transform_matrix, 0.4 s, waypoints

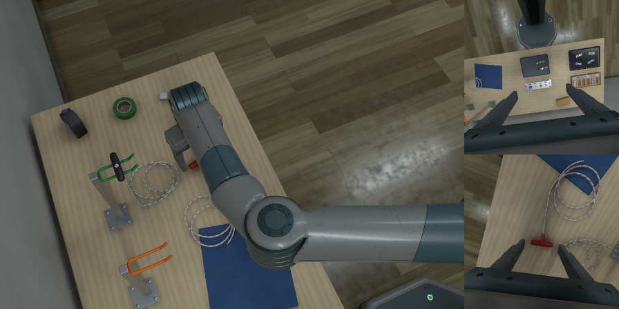R 504 -740 839, 0 0 -100, 98 22 0, 88. L 522 -7 1247, 0 0 -100, 0 100 0, 128. Camera 612 -237 1911, -16 -40 -90, -92 39 -1
right matrix: -0.218 0.976 -0.001 0.504 0.976 0.218 0.002 -0.740 0.002 0.000 -1.000 0.839; gripper: 0.088
left matrix: -1.000 -0.001 -0.002 0.522 -0.001 1.000 0.002 -0.007 0.002 0.002 -1.000 1.247; gripper: 0.128

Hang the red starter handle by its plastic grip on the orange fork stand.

right matrix: -0.218 0.976 -0.001 0.503 0.976 0.218 0.002 -0.740 0.002 0.000 -1.000 0.816
left matrix: -1.000 -0.001 -0.001 0.522 -0.001 1.000 0.001 -0.006 0.001 0.001 -1.000 1.247
